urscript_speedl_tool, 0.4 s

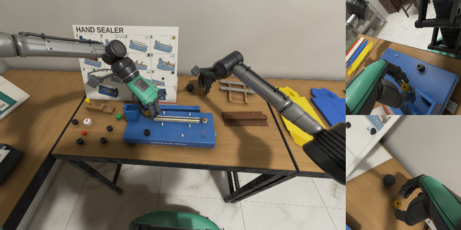R 138 455 507, 0 100 1, -19 -1 98, 33, tips 15 23 124, 24 71 125, 6 71 125, -10 40 66, -21 39 59. L -96 417 335, -1 100 1, -84 -1 54, 16, tips 16 -30 124, 23 -61 125, 6 -61 124, -10 -42 56, -22 -41 51. Base. Head 4 43. Camera 495, -1 79 62, 100 1 0

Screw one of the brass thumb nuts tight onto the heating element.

speedl(in_tool([0.000, 0.000, 0.000, 0.00, 0.00, 0.00]), a=5) # right
rq_move(166) # right
set_thumb([0.000, 0.000, 0.000]) # right
set_index([0.000, 0.000, 0.000]) # right
set_middle([0.000, 0.000, 0.000]) # right
set_ring([0.000, 0.000, 0.000]) # right
set_little([0.000, 0.000, 0.000]) # right
speedl(in_tool([0.000, 0.000, 0.000, 0.02, 0.00, 0.31]), a=5) # left
rq_move(194) # left
set_thumb([0.000, 0.014, 0.002]) # left
set_index([0.001, -0.010, 0.001]) # left
set_middle([0.000, -0.008, 0.000]) # left
set_ring([0.000, 0.000, 0.000]) # left
set_little([0.000, 0.000, 0.000]) # left
set_base([0.000, 0.000, 0.000])
set_head([0.00, 0.00])
